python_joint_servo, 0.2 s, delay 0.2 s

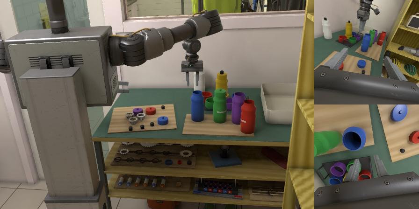R joints 104 58 -121 90 -71 8 127, 507 -495 198, 0 0 -100, 9 100 0, 37. L joints 63 17 -109 113 15 -19 -122, 399 -157 233, 18 -97 -17, -98 -18 0, 96. Torso joints 927. Base. Camera -1134 -446 830, 91 8 -41, 6 -100 -7
right.servo_j([1.820, 1.004, -2.109, 1.566, -1.245, 0.131, 2.210])
right.gripper.move(0.037)
left.servo_j([1.108, 0.302, -1.902, 1.968, 0.268, -0.324, -2.134])
left.gripper.move(0.096)
torso.move(0.927)
base.move(0.000, 0.000, 0.000)

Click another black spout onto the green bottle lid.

right.servo_j([1.698, 0.780, -2.120, 1.478, -1.116, 0.134, 1.756])
